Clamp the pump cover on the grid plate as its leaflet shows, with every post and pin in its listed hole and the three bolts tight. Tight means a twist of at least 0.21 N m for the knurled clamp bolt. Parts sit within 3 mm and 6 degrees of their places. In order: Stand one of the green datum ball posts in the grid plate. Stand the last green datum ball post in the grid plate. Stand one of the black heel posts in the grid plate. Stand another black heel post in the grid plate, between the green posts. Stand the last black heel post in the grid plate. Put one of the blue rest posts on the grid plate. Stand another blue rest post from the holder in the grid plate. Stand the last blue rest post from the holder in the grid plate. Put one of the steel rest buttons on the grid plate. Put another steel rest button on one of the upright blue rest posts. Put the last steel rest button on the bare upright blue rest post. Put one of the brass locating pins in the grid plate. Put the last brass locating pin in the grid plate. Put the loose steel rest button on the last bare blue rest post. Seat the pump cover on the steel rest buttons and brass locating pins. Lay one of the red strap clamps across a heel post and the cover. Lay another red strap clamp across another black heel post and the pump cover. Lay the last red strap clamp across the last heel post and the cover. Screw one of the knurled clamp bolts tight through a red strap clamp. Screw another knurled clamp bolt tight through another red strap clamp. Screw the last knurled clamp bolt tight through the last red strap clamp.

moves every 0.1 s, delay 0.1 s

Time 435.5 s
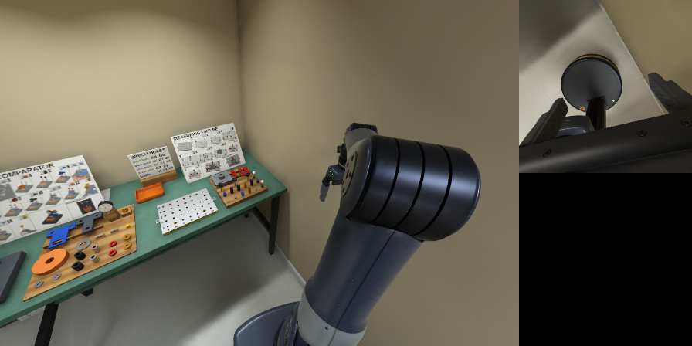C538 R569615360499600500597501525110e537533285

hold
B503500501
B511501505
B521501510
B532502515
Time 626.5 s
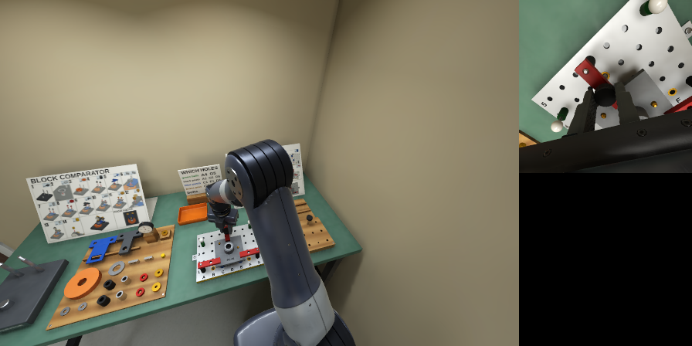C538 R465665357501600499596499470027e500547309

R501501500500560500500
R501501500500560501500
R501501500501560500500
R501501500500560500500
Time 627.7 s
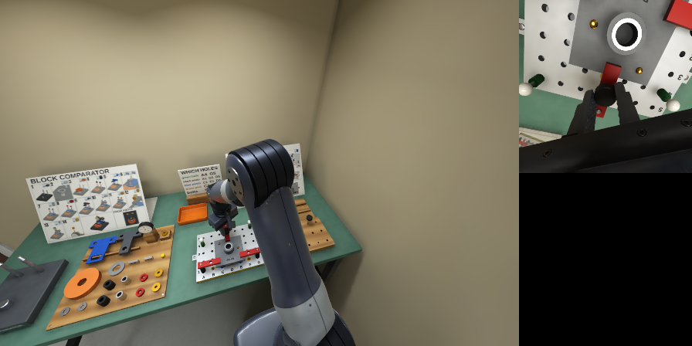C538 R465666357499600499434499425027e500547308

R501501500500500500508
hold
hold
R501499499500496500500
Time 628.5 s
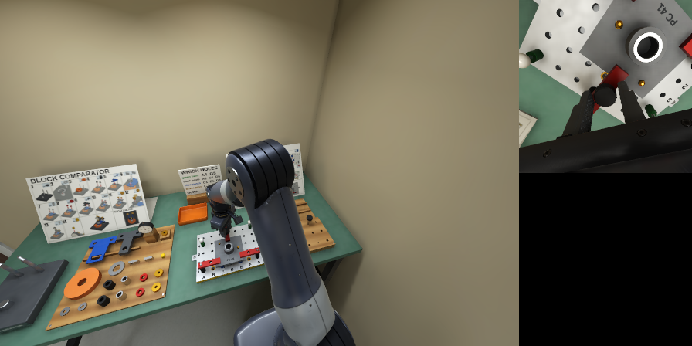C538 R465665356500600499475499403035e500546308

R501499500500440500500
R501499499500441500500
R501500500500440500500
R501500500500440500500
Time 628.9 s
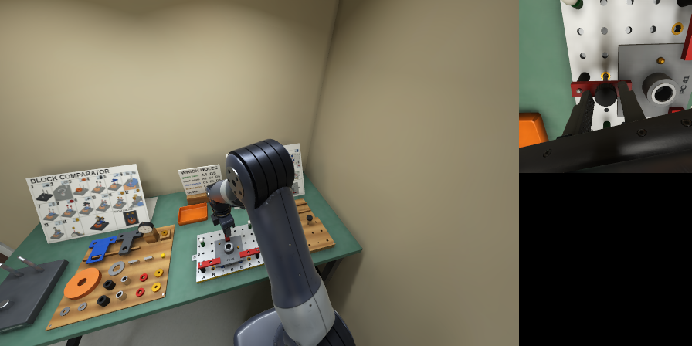C538 R465665357500600499559499419035e500546308

R501499500500440500500
R501499499500440500500
R501499500500440500500
R501500500500440500500
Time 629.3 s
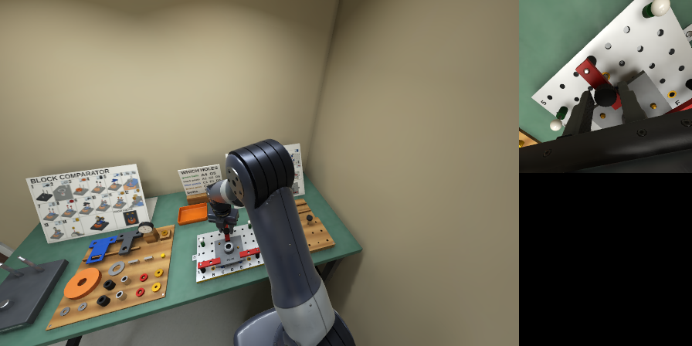C538 R465665357500600499600500496035e500546308

R501500500500440500500
R501500500500441500500
R501499500500440500500
R501499499500441499500
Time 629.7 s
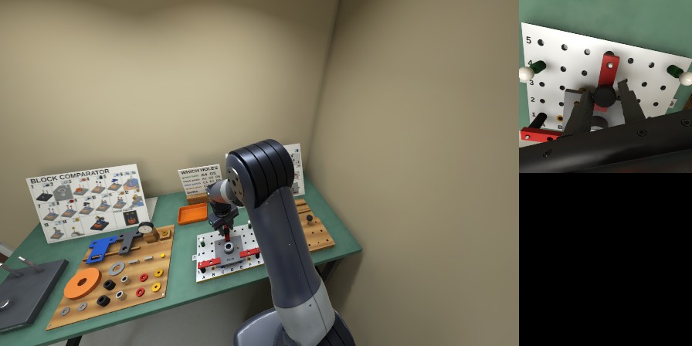C538 R465665357500600499565501576035e500547308

R501499499501441500500
R500499500500441500500
R500499500500441500500
R500500499500440500500
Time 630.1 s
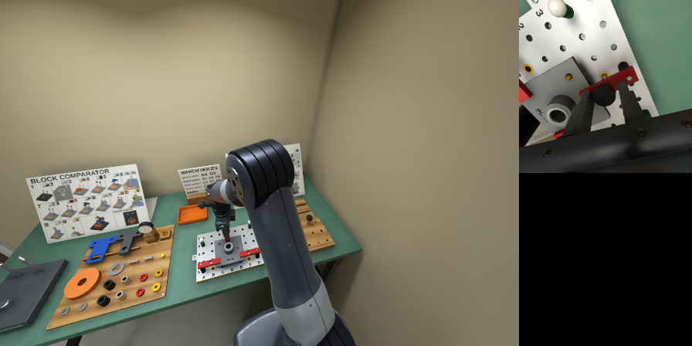C538 R465665357500600500482500598035e500546308

R501500499500441500500
R501499499500441500500
R501499500500440500500
R501499499500440500500
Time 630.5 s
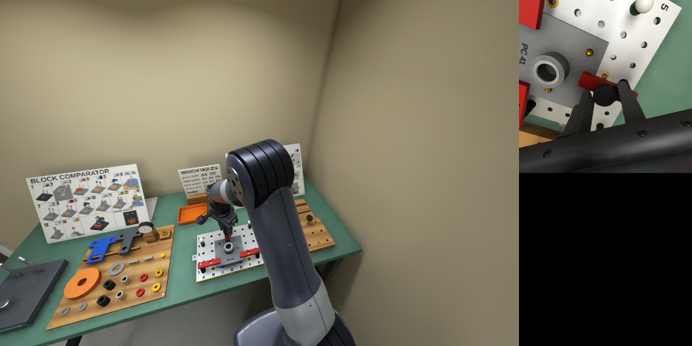C538 R465665357500600499412500548035e500547308

R501500499500440500500
R501500499501445500465
R501500500501466500500
R501499499500487500500
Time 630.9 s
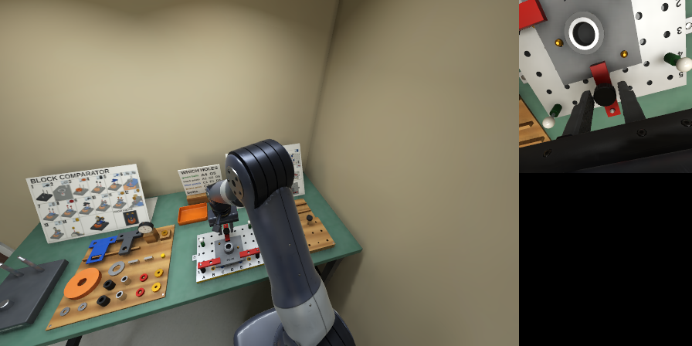C538 R465665357500600500405500468030e500546308

hold
R500499500500504500500
R500499500500525500500
R500499500500547501500
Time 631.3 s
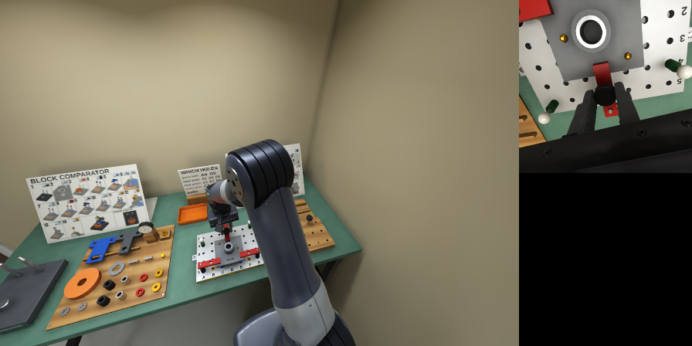C538 R465665357500600500405500470026e500546308

R500499500500558501500
R500499500500560500500
R500499500500560501500
R500499500501560501500
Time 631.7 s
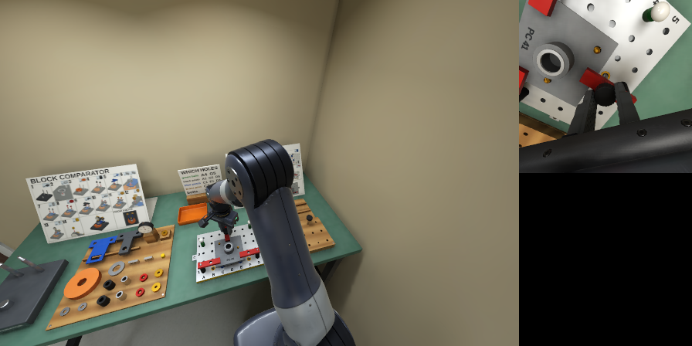C538 R465666357500600500414501552026e500547308

R500499500500560500500
R500499501500560501500
R500499501501559501500
R500499501501561501500
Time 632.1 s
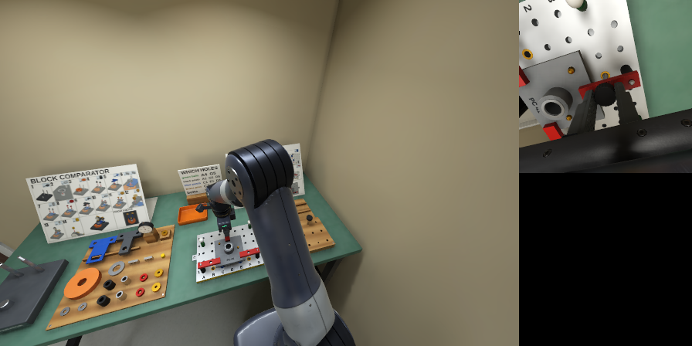C538 R465666357500600499487501599026e500547308

R500499501501560501500
R500499501501559500500
R501499501501560500500
R501499501501560501500
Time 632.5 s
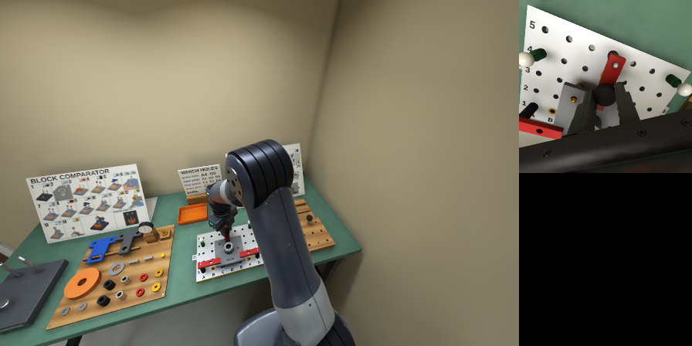C538 R465666356501600499570500572026e500547308

R501499501501559500500
R501499501501559500500
R501499501501560500500
R501499501501560500500
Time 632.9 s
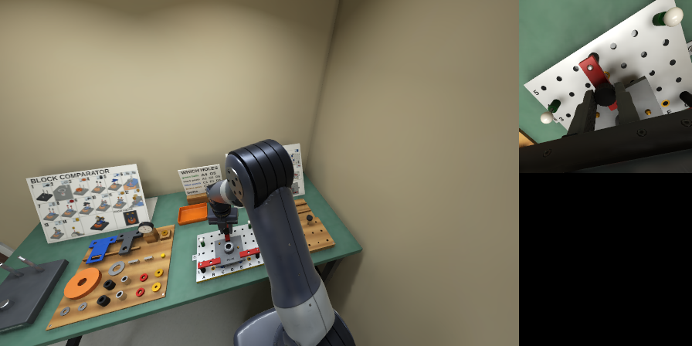C538 R465666356500600499600500491026e500547308

R501499500501560500500
R501499500501560500500
R501499500501560500500
R501499500501559500500
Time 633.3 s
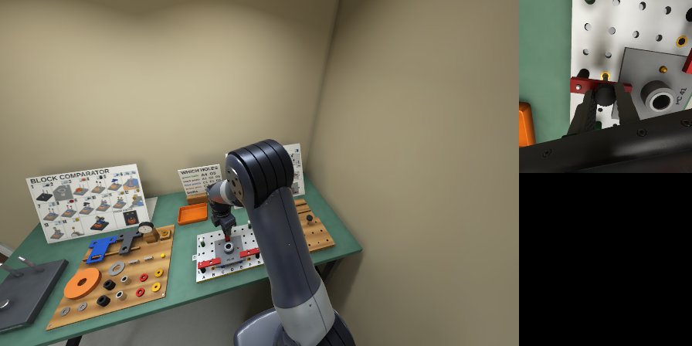C538 R465666356500600499555499417026e500547308

R501499500500560500500
R501499500500560500500
R501499500501561500500
R501499500501556500500
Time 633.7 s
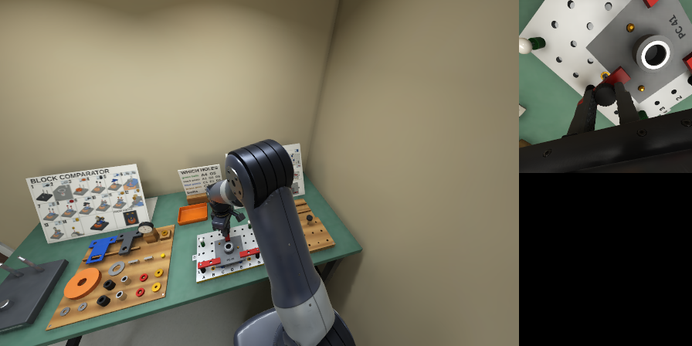C538 R465666356500600499470499405026e500547308

R501499500500535500500
hold
R501499500501502500500
hold
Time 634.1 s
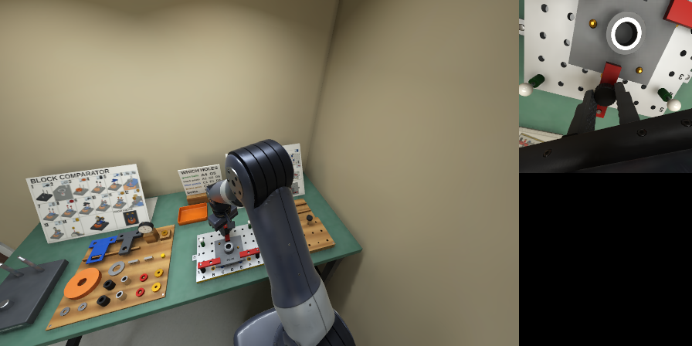C538 R465666357500600499433499426026e500547308

hold
R501499499500500500510
R501499499500500500509
hold
hold
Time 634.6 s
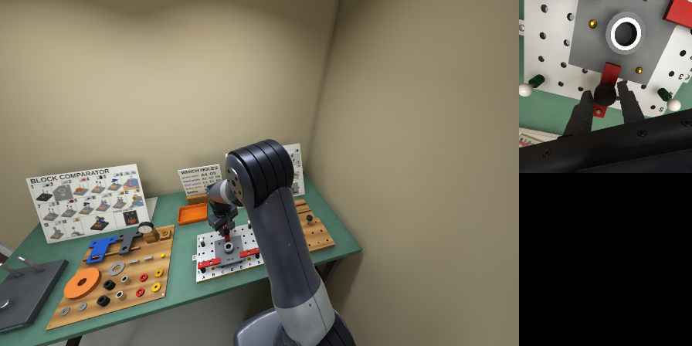C538 R465666356500600499433499426036e500547308

R501500500500496500500
R501500500500475500500
R501499500500453500500
R501499499500442500500
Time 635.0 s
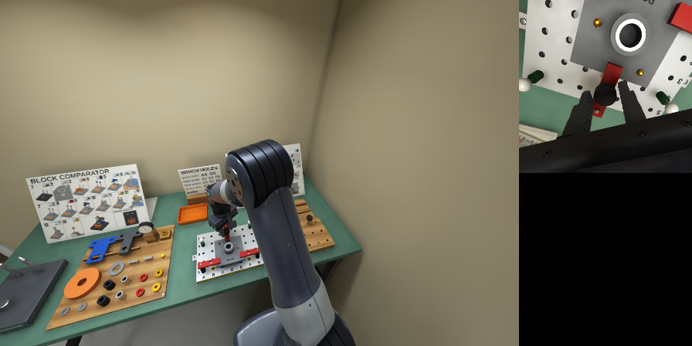C538 R465666357500600499445499417035e500547308

R501499499500440500500
R501499499500441500500
R501499500500440500500
R501500500500441500500
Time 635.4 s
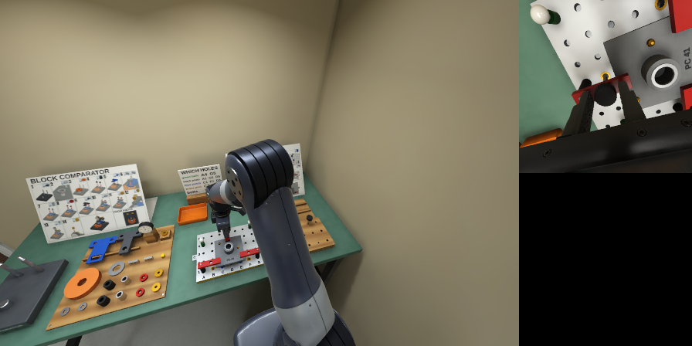C538 R465666356500600499529499404035e500547308

R502500500500441500500
R502500500500440500500
R501499500500440500500
R501499500500441500500
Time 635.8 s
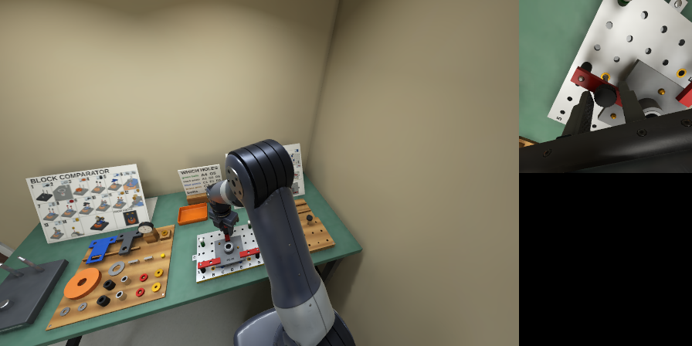C538 R465666357500600500593500463035e500547308

R501499500500440500500
R501499500500441499500
R500499500500440499500
R500500499500440500500
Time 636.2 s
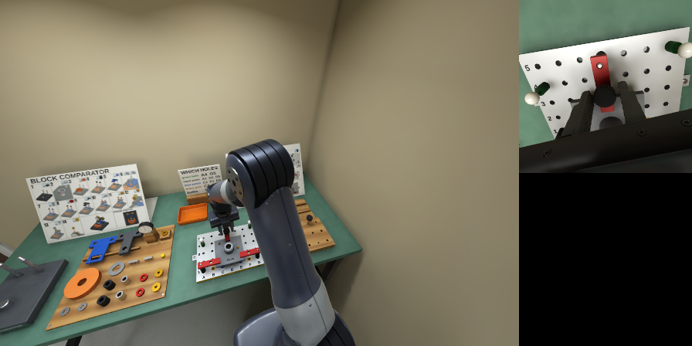C538 R465666357500600500587500549035e500547308

R501500499500440500500
R501499500500440500500
R501499500500440500500
R501500499500440499500
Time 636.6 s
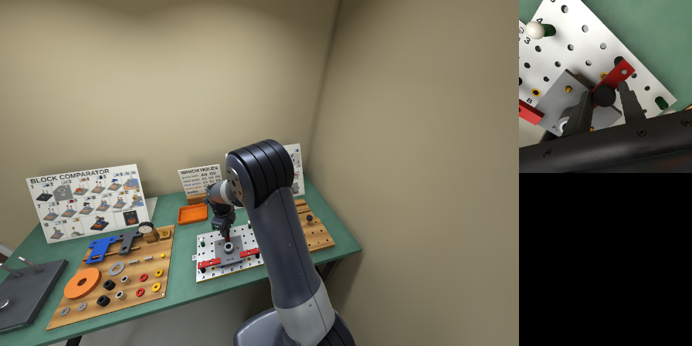C538 R465666357500600500516500599035e500547308

R501500499500440499500
R500499500500440500500
R500499500500440500500
R501499499500441500500
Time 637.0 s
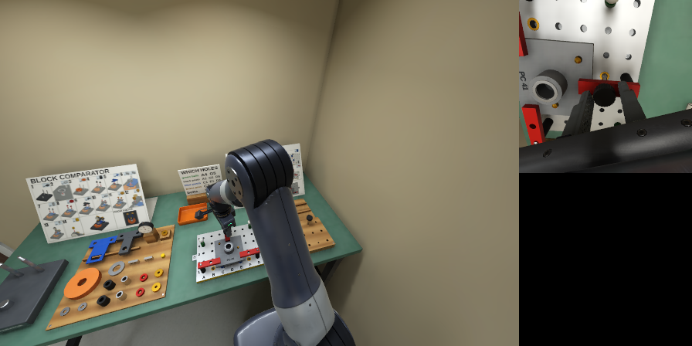C538 R465666357500600500433500574035e500547308

R501499499500441500500
R501499499500440500500
R501500499500444500465
R501500499500465500500
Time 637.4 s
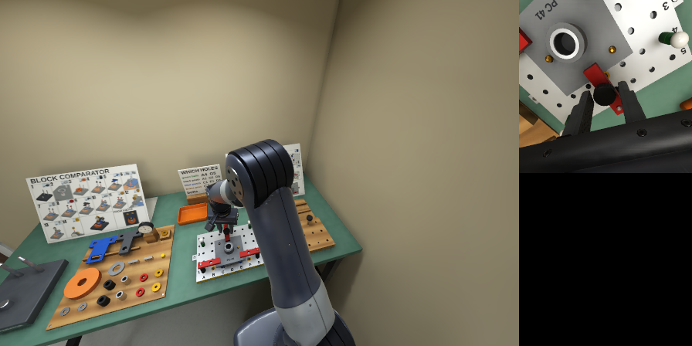C538 R465666357500600500400500494035e500547308

R501499499500487500500
hold
R500499500500504500500
R500499500500525500500
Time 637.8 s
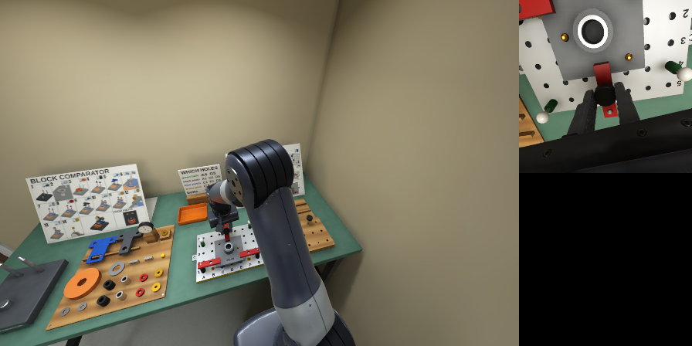C538 R465666357500600500407500463027e500547308

R500499500500547501500
R500499500500558501500
R500499500500560500500
R500499500501560500500
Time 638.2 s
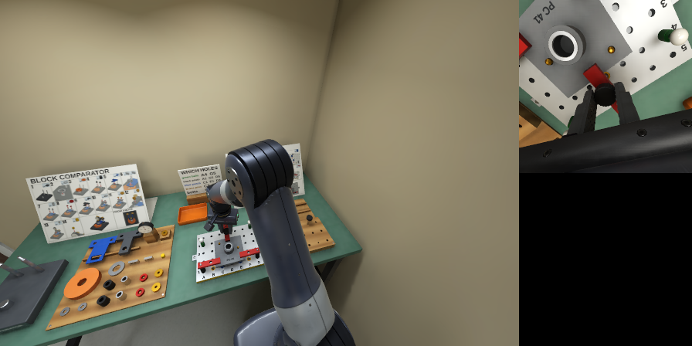C538 R465666357500600499402500521027e500547308

R500499500501559501500
R500499501501560501500
R500499501500560501500
R500499501501561501500
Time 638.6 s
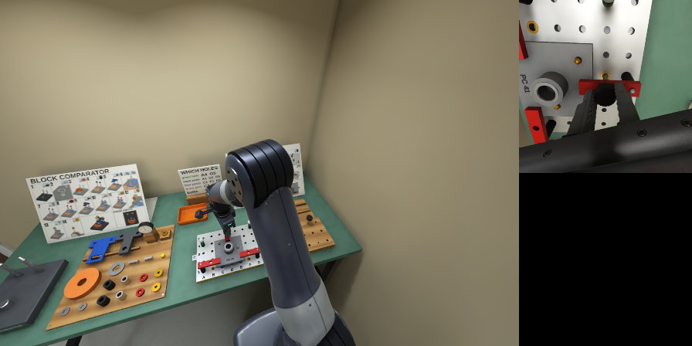C538 R465666357500600500454501589027e500547308

R500499501501560501500
R500499501501560501500
R501499501501559500500
R501499501501560500500
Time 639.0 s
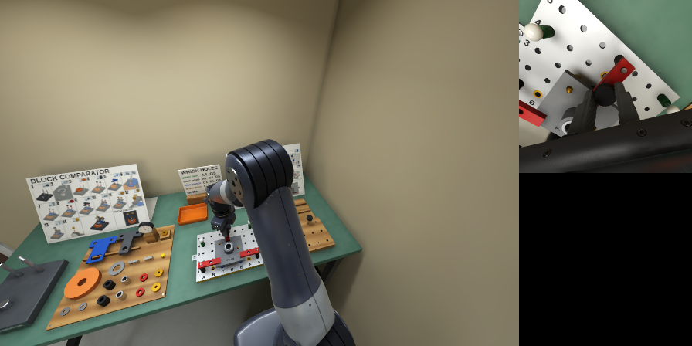C538 R465666357500600499541501591026e500547308

R501499501501560500500
R501499501501560500500
R501499501501559500500
R501499501501561500500
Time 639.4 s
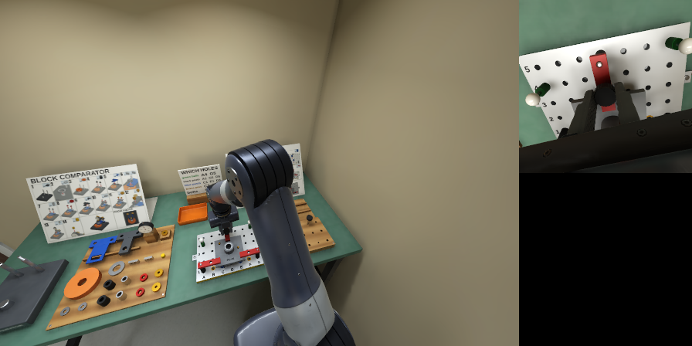C538 R465666356500600499597500526026e500547309

R501499500501561500500
R501499500501559500500
R501499500501559500500
R501499500501560500500
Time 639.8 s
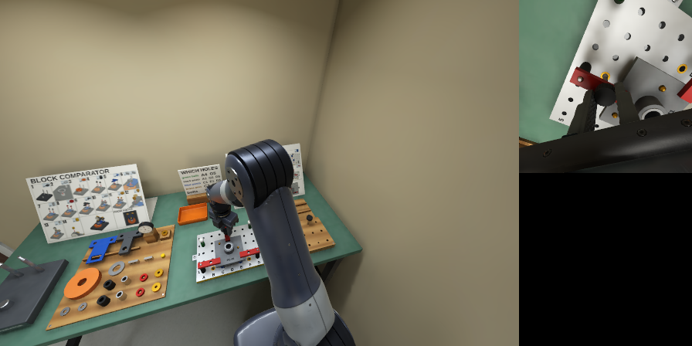C538 R465666356500600499580499440026e500547308

R501499500501560500500
R501499500501560500500
R501499500501560501500
R501499500501559501500
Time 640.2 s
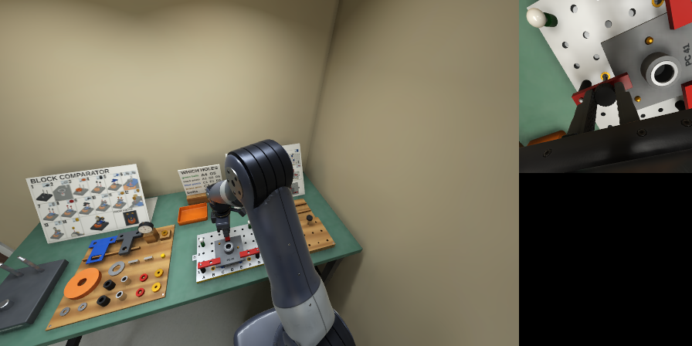C538 R465666356500600499503499400027e500547308

R501499500500556500500
R501499500500535500500
hold
hold
